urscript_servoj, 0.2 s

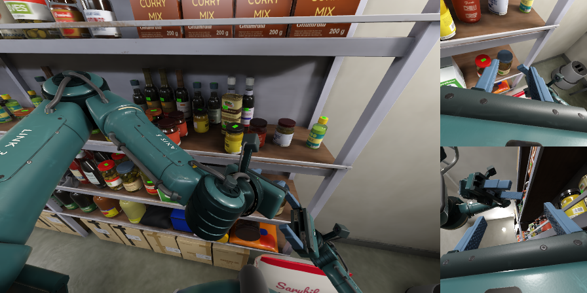R joints -1 25 -23 94 -12 75 -120, 364 -115 1083, 12 65 75, 98 -18 -1, 100. L joints 107 18 -102 138 33 -78 -78, 377 -57 1171, 74 -47 -48, -53 -85 1, 50. Torso joints 494. Base. Head 10 35. Camera 116 15 1439, 81 14 -57, 17 -98 0
servoj([-0.0234, 0.4450, -0.3974, 1.6352, -0.2144, 1.3040, -2.0880]) # right
rq_move(23) # right
servoj([1.8640, 0.3144, -1.7739, 2.4102, 0.5776, -1.3664, -1.3537]) # left
rq_move(139) # left
set_torso([0.494])
set_base([0.000, 0.000, 0.0000])
set_head([0.1751, 0.6112])

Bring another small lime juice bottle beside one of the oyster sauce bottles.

set_base([0.000, -0.017, 0.0001])
